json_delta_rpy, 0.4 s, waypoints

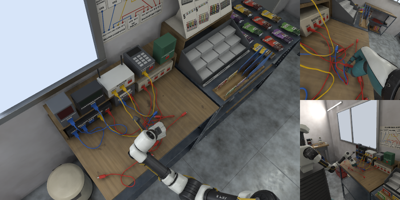R 533 -326 885, 32 -13 -94, -36 -93 1, 2, tips 16 35 124, 17 57 126, 7 45 62, -10 44 55, -22 41 51. Base. Camera 327 85 1967, 26 -44 -86, -82 -57 5

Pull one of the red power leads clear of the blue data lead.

{"arm": {"position": {"x": -2.7, "y": -6.7, "z": 5.5}, "rotation": {"roll": 0.3, "pitch": 0.0, "yaw": 18.6}, "grip": 0.00, "thumb": {"thumb_x": 1.3, "thumb_y": 12.7, "thumb_z": -4.1}, "index": {"index_x": 1.7, "index_y": -12.3, "index_z": -5.1}, "middle": {"middle_x": -0.1, "middle_y": -0.3, "middle_z": 0.7}, "ring": {"ring_x": -0.2, "ring_y": -0.4, "ring_z": 0.1}, "little": {"little_x": 0.4, "little_y": -0.1, "little_z": 0.3}}, "base": {"forward": -0.1, "left": 0.1, "turn_left": 0.0}}
